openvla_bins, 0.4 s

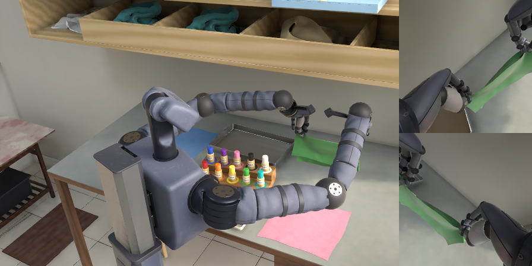R 566 37 1676, 7 83 56, 39 -54 75, 0, tips 16 37 122, 22 44 123, 6 43 124, -10 43 56, -22 42 51. L 404 0 1766, 16 84 51, -62 49 -61, 0, tips 16 -36 123, 22 -48 125, 4 -51 122, -12 -47 122, -27 -49 110. Base. Camera 1128, -10 -85 -52

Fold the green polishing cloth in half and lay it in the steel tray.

85 112 149 127 129 130 0 128 128 128 128 128 128 128 128 128 128 128 128 128 128 128 87 111 150 127 129 131 0 128 128 128 128 128 128 128 128 128 128 128 128 128 128 128 128 128 128
